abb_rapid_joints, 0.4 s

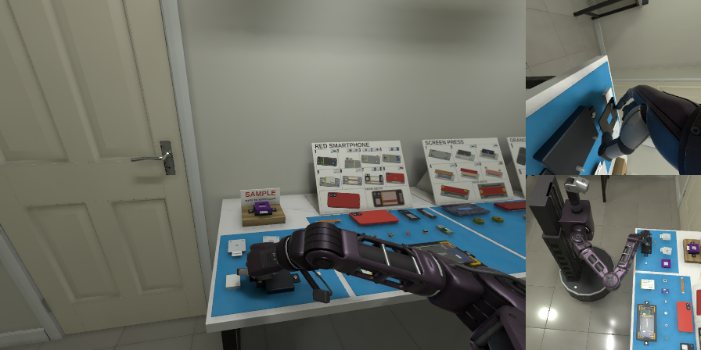R joints 80 53 -72 125 72 -53 -29, 483 -57 36, 63 3 -78, -3 100 1, 29, tips 13 12 92, 13 68 92, 6 38 53, -9 35 47, -18 35 43. Torso joints 447. Base. Camera 143 -16 407, 93 -14 -35, -15 -99 0
MoveAbsJ [80.0,52.5,-71.8,125.2,71.7,-53.2,-29.0], vmax, fine, tool0;
g_MoveTo 29.0;
Set_thumb [13.2,11.5,91.6];
Set_index [12.8,68.2,91.7];
Set_middle [5.6,37.9,53.0];
Set_ring [-8.7,35.5,46.8];
Set_little [-18.2,34.7,42.7];
Set_torso [447.5];
Set_base [0.0,0.0,0.0];

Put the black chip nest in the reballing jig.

MoveAbsJ [79.2,57.3,-71.0,126.1,74.1,-52.2,-31.8], vmax, fine, tool0;
g_MoveTo 13.6;
Set_thumb [13.8,22.5,88.9];
Set_index [14.8,55.6,88.5];
Set_middle [5.6,37.9,52.9];
Set_ring [-8.9,35.7,46.5];
Set_little [-17.9,34.7,42.6];
Set_base [0.2,-0.2,0.0];
